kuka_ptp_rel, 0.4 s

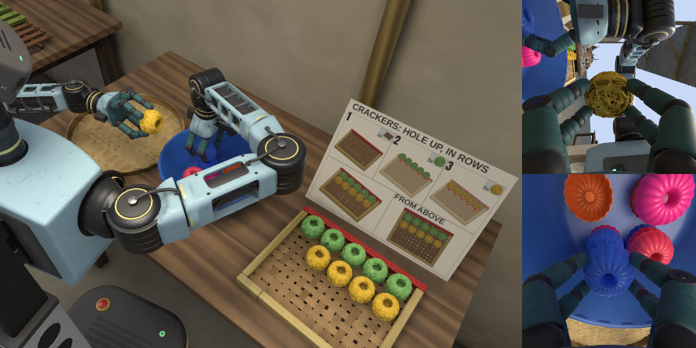R joints 95 45 -96 106 -85 83 64, 458 -139 103, 0 8 -100, -100 6 1, 43, tips 19 -30 131, 19 29 131, -19 30 131, -19 -29 131. L joints 48 54 -65 121 -21 32 -93, 371 -30 231, -6 -99 9, 0 9 100, 38, tips 19 26 131, 19 -28 131, -19 -28 131, -19 27 131. Torso joints 596. Base. Camera -223 -549 908, 62 22 -75, 40 -91 6

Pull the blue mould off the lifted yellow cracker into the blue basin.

R: PTP_REL {A1 -2.31, A2 -1.99, A3 -1.78, A4 -2.12, A5 -2.81, A6 -0.99, A7 0.21}
R: GRIP(28.3)
L: PTP_REL {A1 -0.04, A2 0.05, A3 0.02, A4 0.08, A5 0.01, A6 -0.02, A7 -0.03}
L: GRIP(22.9)
